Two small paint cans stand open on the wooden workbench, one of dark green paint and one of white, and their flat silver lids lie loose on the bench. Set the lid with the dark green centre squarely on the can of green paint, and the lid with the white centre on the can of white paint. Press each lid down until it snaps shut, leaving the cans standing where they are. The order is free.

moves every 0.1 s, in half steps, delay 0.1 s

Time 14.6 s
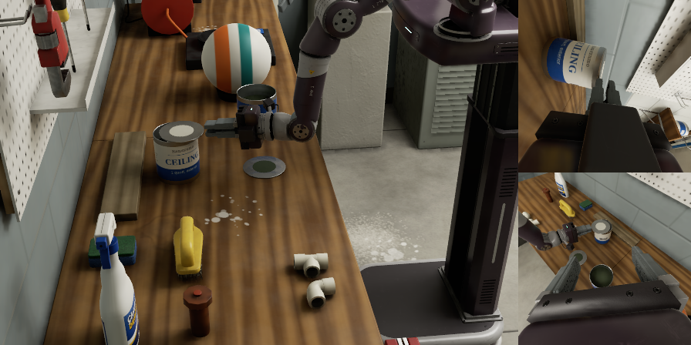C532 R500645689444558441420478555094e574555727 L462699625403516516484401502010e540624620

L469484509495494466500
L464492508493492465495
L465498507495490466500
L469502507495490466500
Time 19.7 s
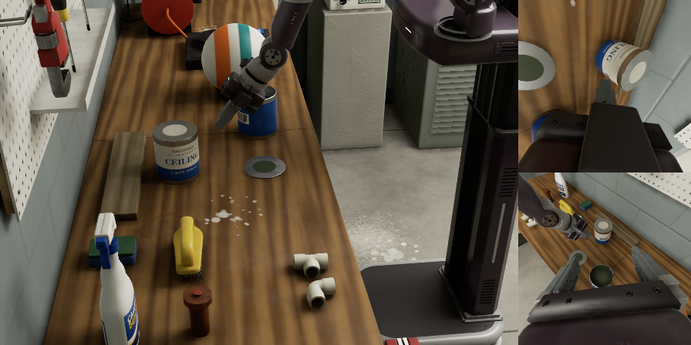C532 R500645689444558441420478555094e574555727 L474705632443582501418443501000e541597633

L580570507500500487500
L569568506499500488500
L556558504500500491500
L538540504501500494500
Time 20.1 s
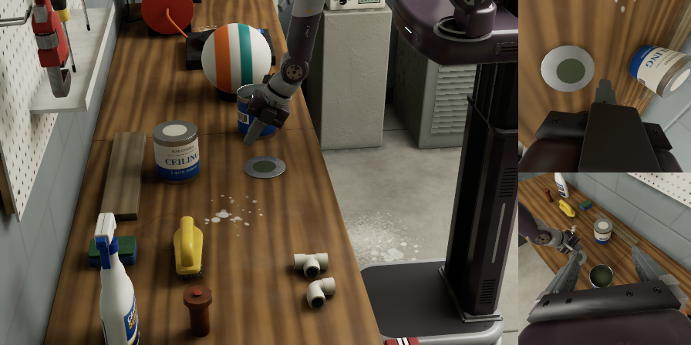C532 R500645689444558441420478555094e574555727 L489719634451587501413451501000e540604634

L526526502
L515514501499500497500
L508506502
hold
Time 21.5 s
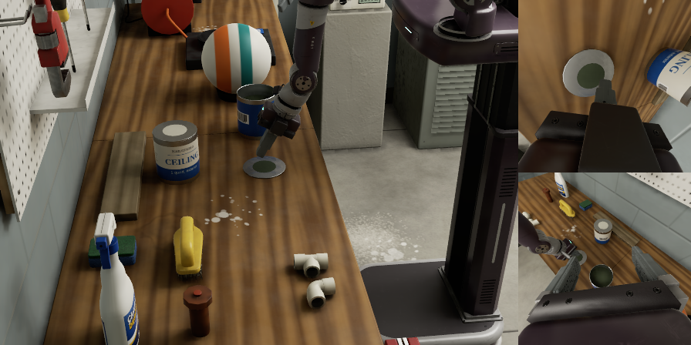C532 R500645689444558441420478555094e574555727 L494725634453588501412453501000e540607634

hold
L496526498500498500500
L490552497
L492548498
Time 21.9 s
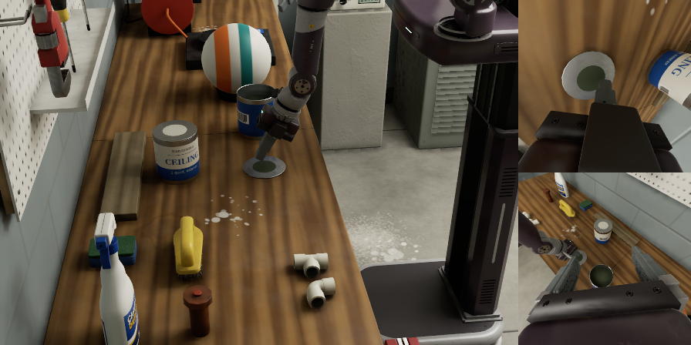C532 R500645689444558441420478555094e574555727 L493730634453589500411453500000e539612634

L500528500
L517512502499500502500e496510500
Re497498501 L538508501499500502500e495504502
L557510503501508507500
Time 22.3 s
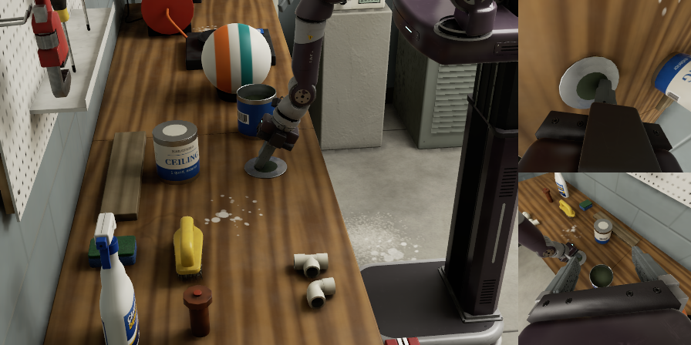C532 R500645689443558441420478555094e573555727 L496733634452588500412452500000e538615634

L572510504503514513500
L585508506503518515500
L584508507503520515500
L584510507503520515500
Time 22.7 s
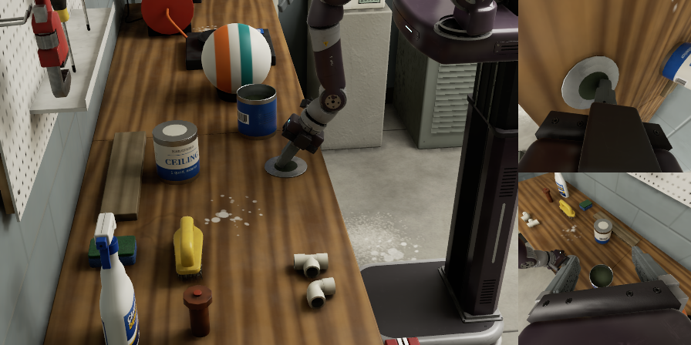C532 R500645689444558441420478555094e573555727 L511733635442581508419442510000e541617631

L581508508503518515500
L576508510504518513500
L561508509503516511500
L545508505503510508500
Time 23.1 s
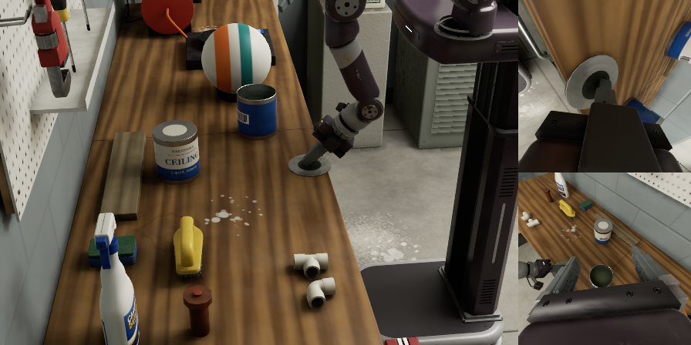C532 R500645689444558441420478555094e573555727 L526733637434573517429432518000e544625624

L531508505501506503500
L519508503500504500500
L514508503
hold
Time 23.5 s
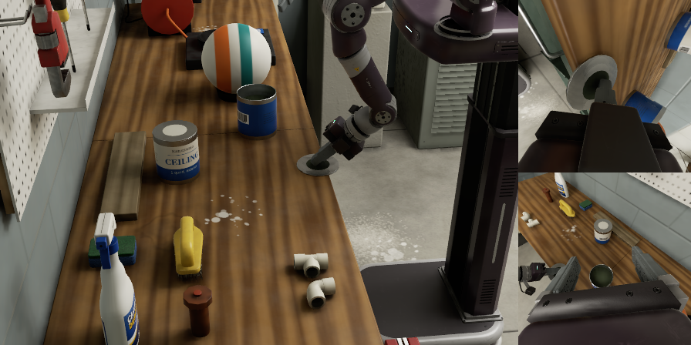C532 R500645689444558441420478555094e573555727 L529733637431570519432429519000e546628622

hold
hold
hold
hold
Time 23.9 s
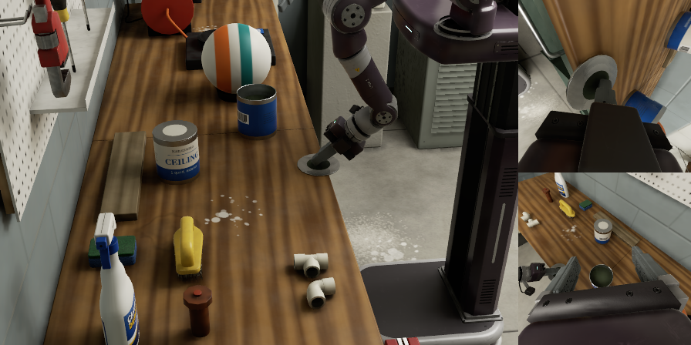C532 R500645689444558441420478555094e573555727 L529733637432570519432429519000e546628622

L509486500506506510500
L510464498513512523513
L513460489516516531500
L528472481517516532511
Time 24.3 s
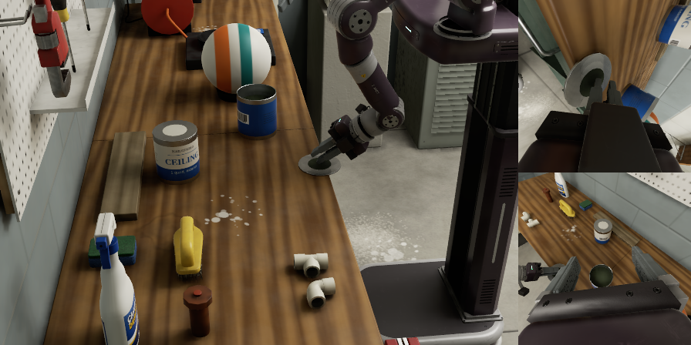C532 R500645689444558441420478555094e573555727 L531728636425560528443420519013e550630610

L535482475518514534500
L539486473520514535512
L541488474517514536500
L541492474516514535508
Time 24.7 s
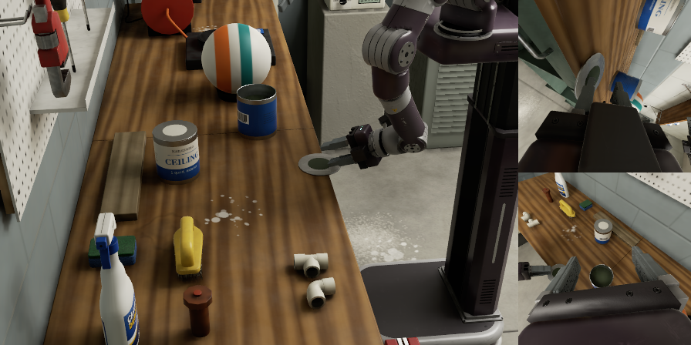C532 R500645689444558441420478555094e573555727 L539725630417535542467407513036e571641586

L534504477517514533500
L529516483517516533500
L520526492514514530500
L513530497512510524500
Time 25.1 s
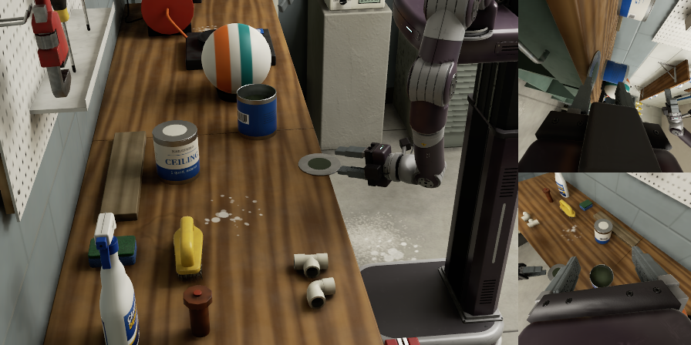C532 R500645689444558441420478555094e573555727 L546728626416510554491401505044e587656579

L507524499510506516500
L504516500504504509500
L504508502502502505500
hold
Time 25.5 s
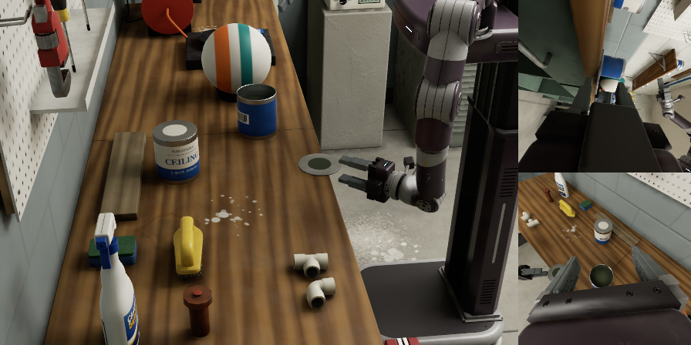C532 R500645689444558441420478555094e573555727 L547732626418500557500400500044e590665582

L502500501
L502498501500500500500
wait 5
L501500503
hold
hold
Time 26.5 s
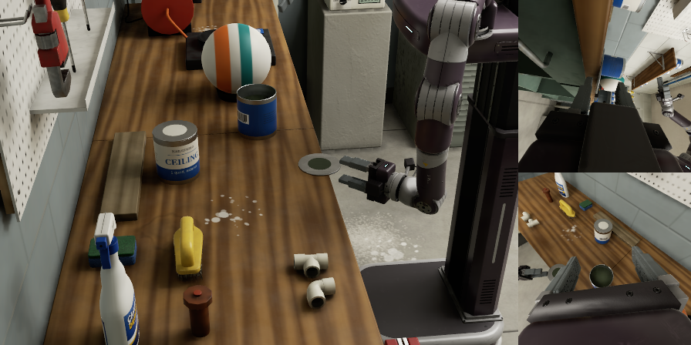C532 R500645689444558441420478555094e573555727 L547733626418500557500400500044e590665583

hold
L485510515500500500486
L471518526498502499480
L474514525
L485506515
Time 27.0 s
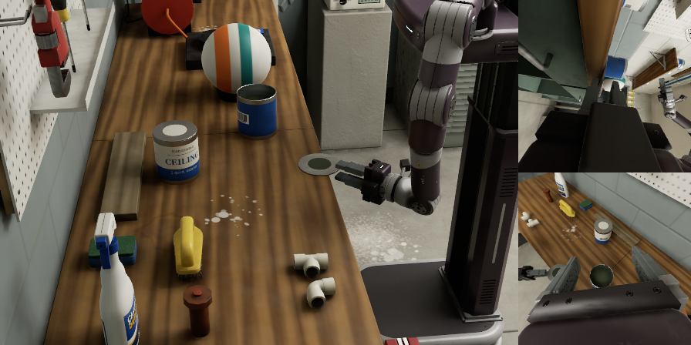C532 R500645689443558441420478555094e573555726 L543735629419500558500400500024e585668587

L495500506
hold
hold
L502498501500500500476
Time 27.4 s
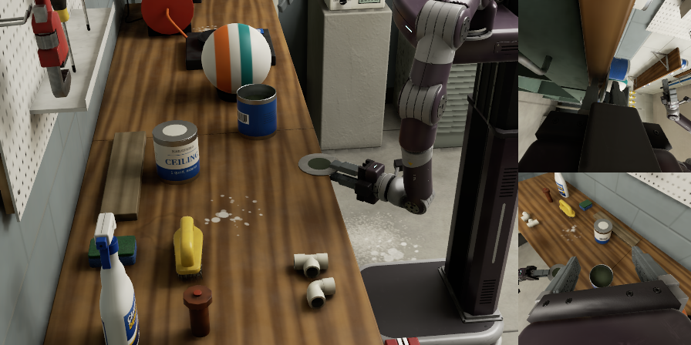C532 R500645689444558441420478555094e573555727 L541735630418500558500400500024e584668588

hold
hold
hold
L502498501
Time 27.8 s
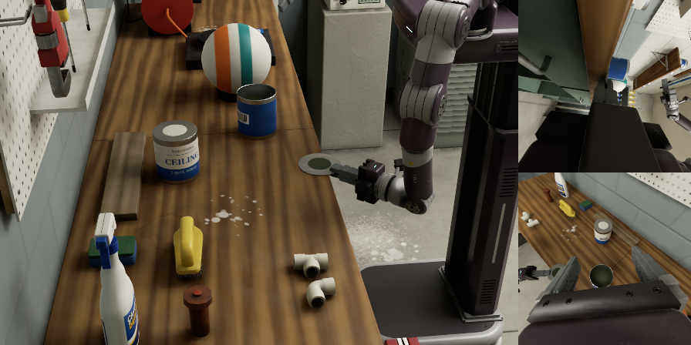C532 R500645689444558441420478555094e573555727 L541735630418500558500400500003e584668588

L502480501
L500456504
L487430516500504500500
L474416529502510501500
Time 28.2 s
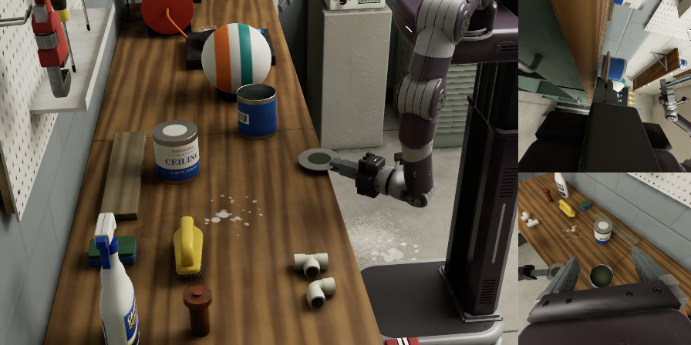C532 R500645689444558441420478555094e573555727 L540727631419501558499400501003e580660585

L464414540501516503500
L460418542501516503500
L458428546501518503500
L455436549502518501500
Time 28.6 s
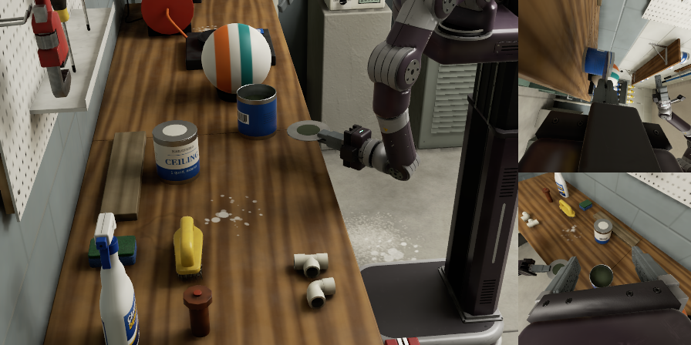C532 R500645689444558441420478555094e573555726 L531711640426501567499400501003e564644590

L451446551502520501500
L449456555501520503500
L445466559499522502500
L439474561500524500500
